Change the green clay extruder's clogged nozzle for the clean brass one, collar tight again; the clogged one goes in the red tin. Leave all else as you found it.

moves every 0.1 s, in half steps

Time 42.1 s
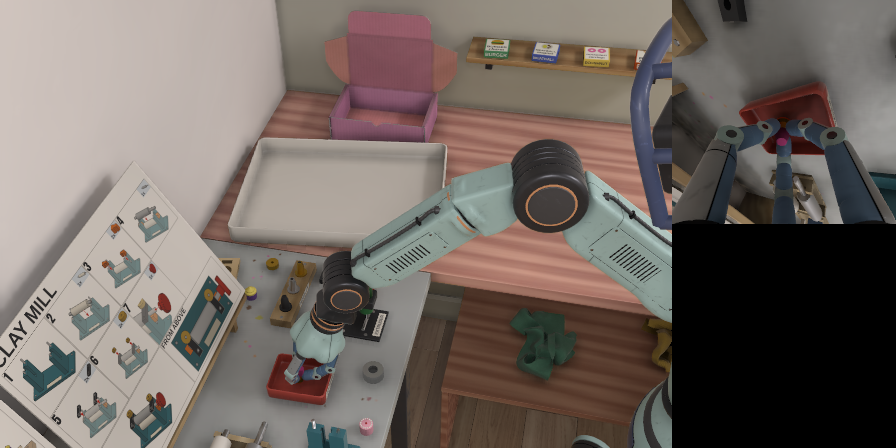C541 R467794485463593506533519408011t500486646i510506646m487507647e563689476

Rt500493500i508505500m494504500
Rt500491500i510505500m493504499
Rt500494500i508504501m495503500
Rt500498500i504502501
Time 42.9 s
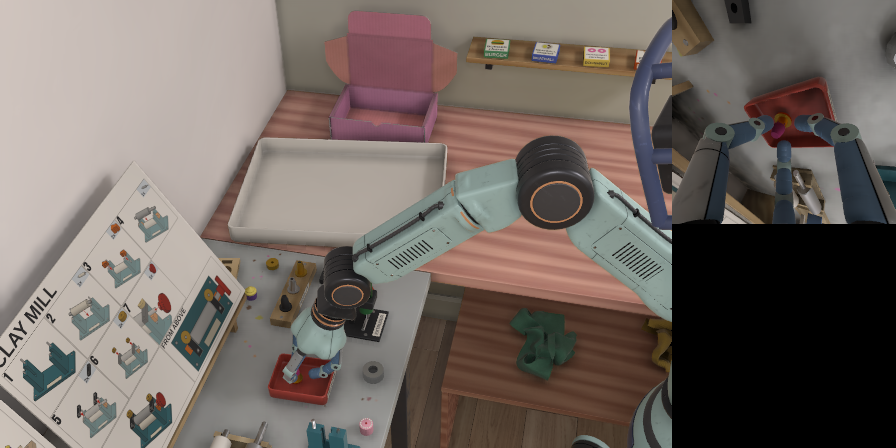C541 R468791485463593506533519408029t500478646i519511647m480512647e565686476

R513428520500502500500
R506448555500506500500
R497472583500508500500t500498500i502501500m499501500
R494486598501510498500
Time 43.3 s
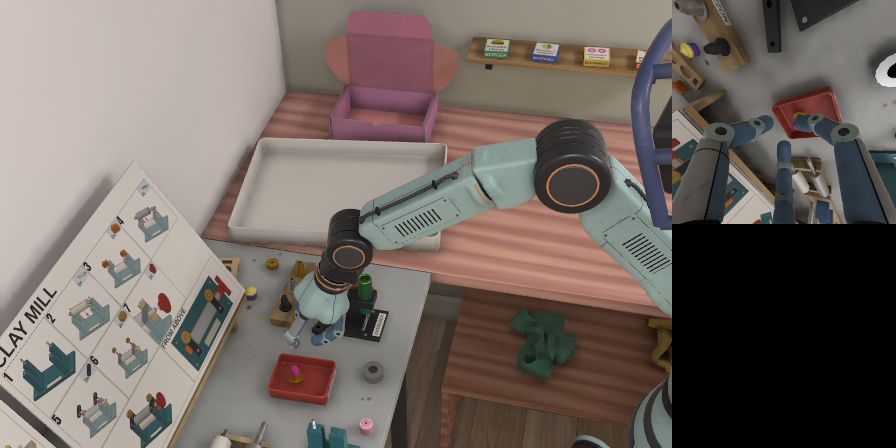C541 R470778496463593507530519406030t500477646i520511647m480512647e570682479

R492494600501510498500
R492498600503508500500m499500500
R492498600503508500500
R492498600502510501500
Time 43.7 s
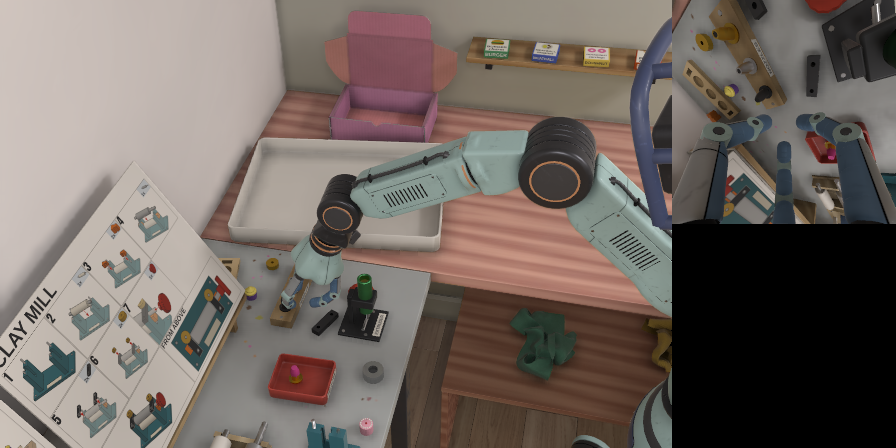C541 R468777518465593510524520405033t500476646i521512647m479512647e568687487

R492496600502510501500
R491496601503510500500
R492502597503510500500
R493510585502508501500
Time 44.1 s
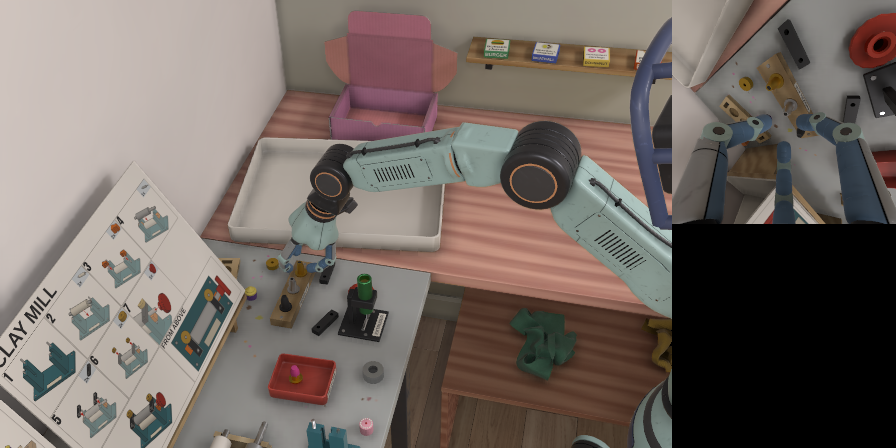C541 R467777540466593514516520403033t500476646i521512647m479512647e564695496

R495516566502506501500
R495524539
R498524513
R500514503
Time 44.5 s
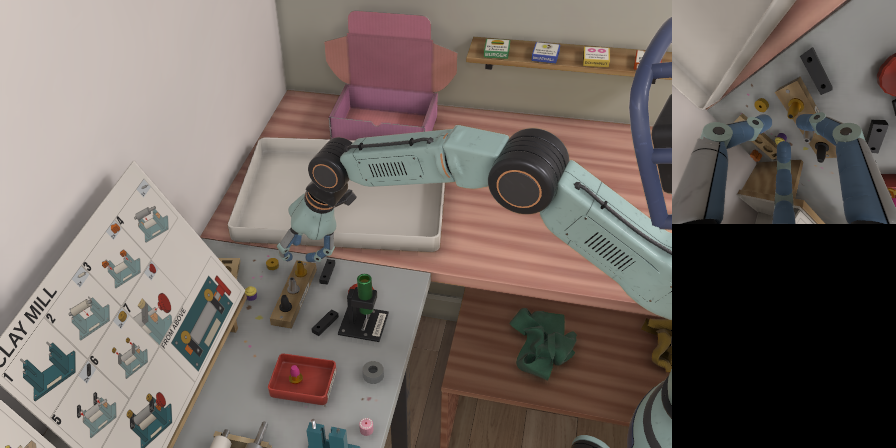C541 R466781550466593515514521403033t500476646i521512647m479512647e562701500

R500506503
hold
hold
hold
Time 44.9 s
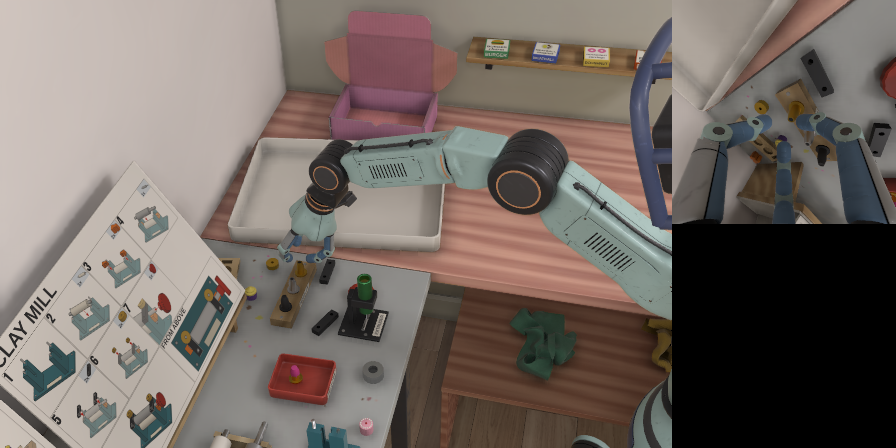C541 R466782550466593515513521403033t500476646i521512647m479512647e562701501

R501512498
R503524500
R503532500
R500532500
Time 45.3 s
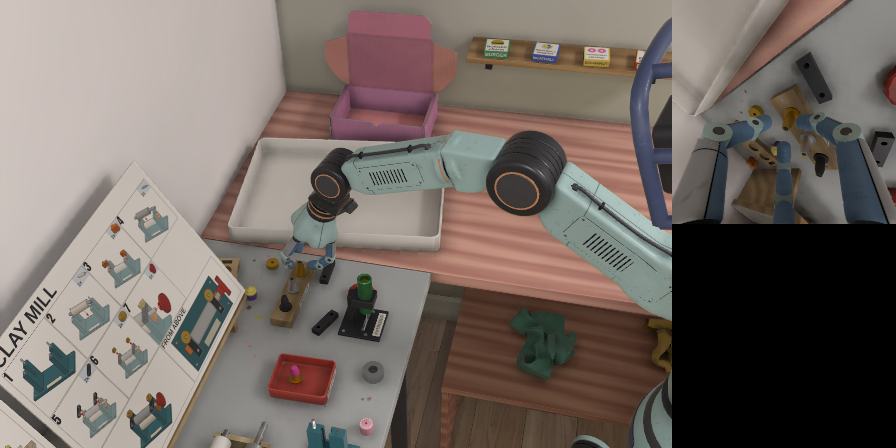C541 R467787550466593515514521403033t500476646i521512647m479512647e561702501

R500530500
R500524500
R501514498
hold
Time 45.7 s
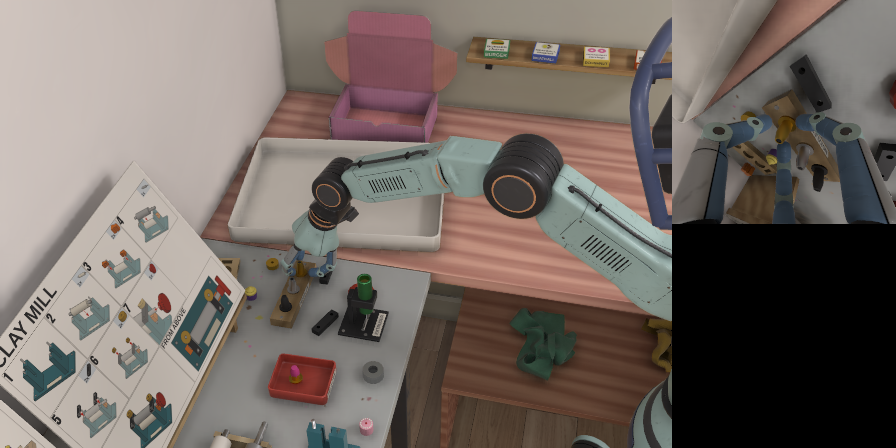C541 R467792550466593515514521403033t500476646i521512646m479512647e560704501

R500500500
Rt500504500i496498500m505498500
hold
Rt500504500i496498500m505497500
Rt500504500i496498500m505497500
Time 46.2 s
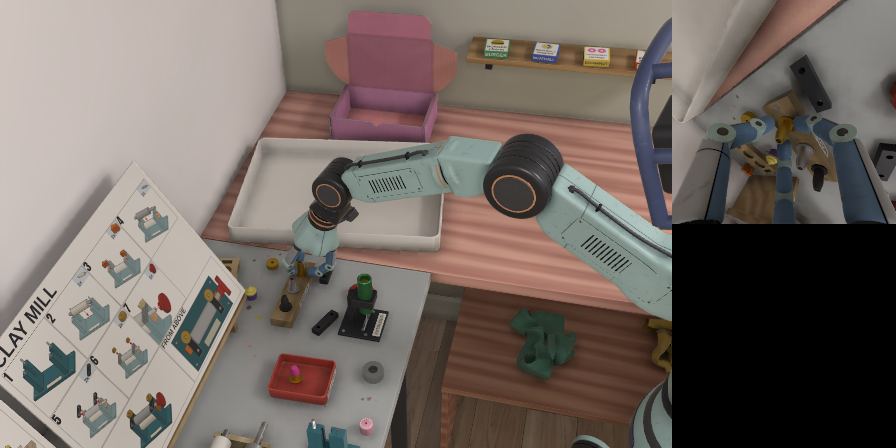C541 R467792550466593515514521403024t500479646i518510646m483510647e560704501

Rt500504500i496498500m504497500
Rt500504500i496498500m505497500
Rt500504500i496497500m505497500
Rt500504500i496497500m503498500
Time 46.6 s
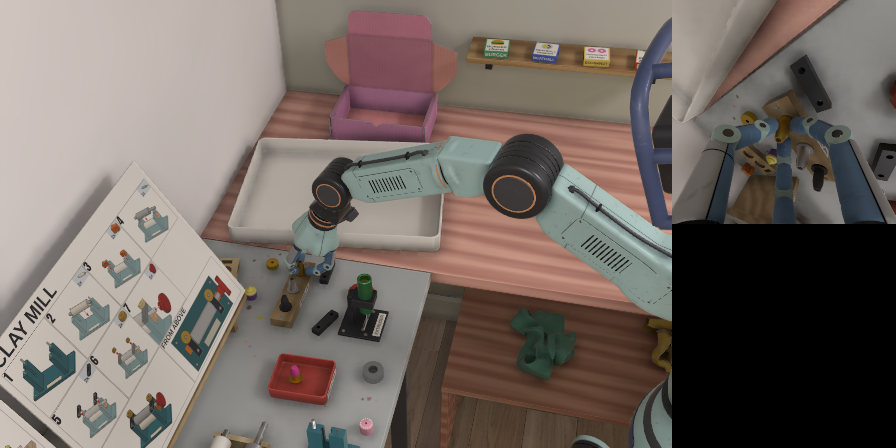C541 R467792550466593515514521403016t500484647i514508647m487508647e560704501

Rt500501500i498499499m503498499
Rt500506497i491495495m510494494
Rt500511494i484491490m517490489
Rt500510495i488493493m514491491
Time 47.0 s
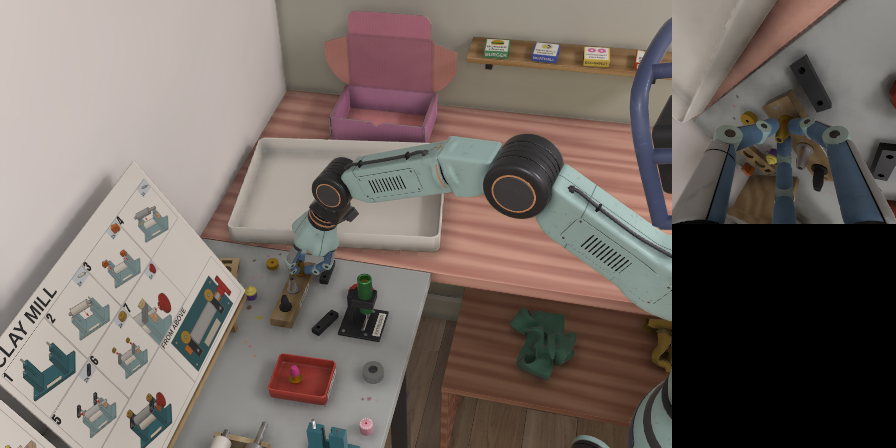C541 R467792550466593515514521403011t500485646i511506646m489507647e560704501

Ri489494494
hold
Rt500509495
hold
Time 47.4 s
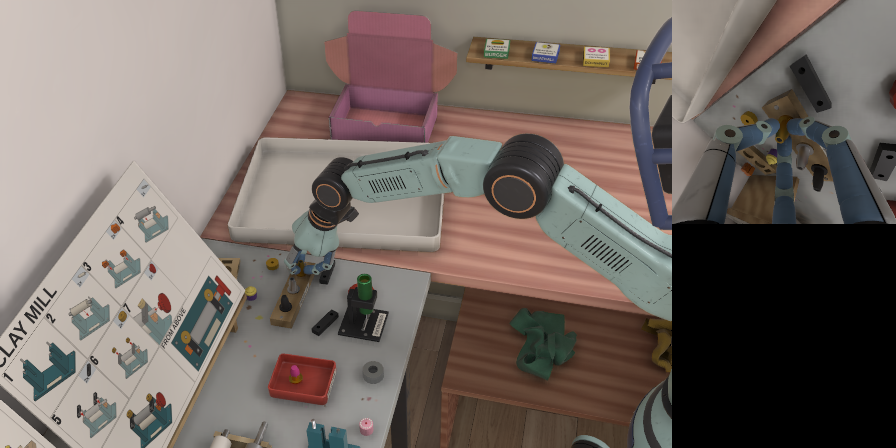C541 R467792550466593515514521403010t500486646i511506646m489507646e560704501

hold
R500488500t500510495i488494493m514490491
R500472500t500511495i487494493
R500448500
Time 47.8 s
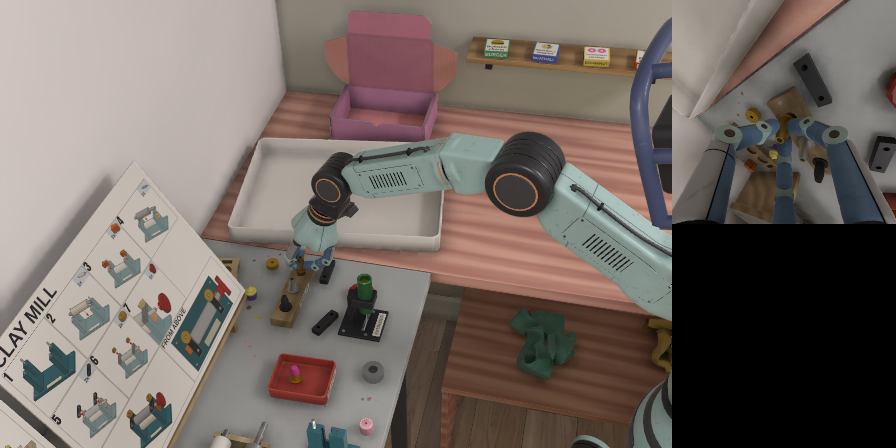C541 R467787550466593515513521403010t500486646i511506645m489507646e561703501

R505430496t500511494i487493492m515489490
R518418483500500497500
R531412469498500496500t500512494i486493492
R546416452498500493500i485493491m516488489
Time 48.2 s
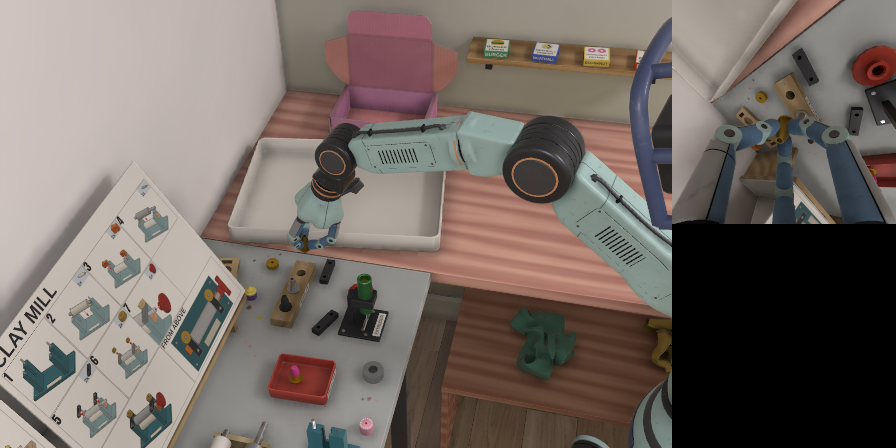C541 R472769545467593515514520403010t500486646i511506645m489507646e566693497

R558428443496500492500t500513493i484492491m517487488
R563438437496500492500
R565448434496500492500
R569462429
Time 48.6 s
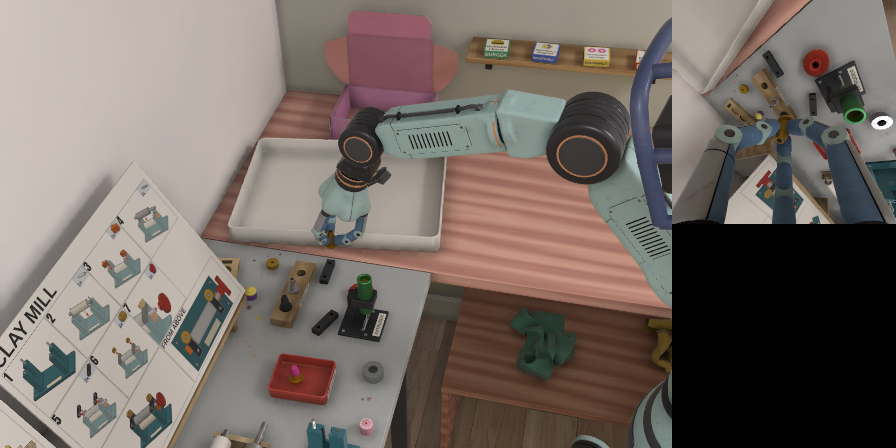C541 R484757533472595513515518403010t500486646i511506645m489506646e579678489

R570480427498500496500
R563500437498500496500
R550516450
R529528472
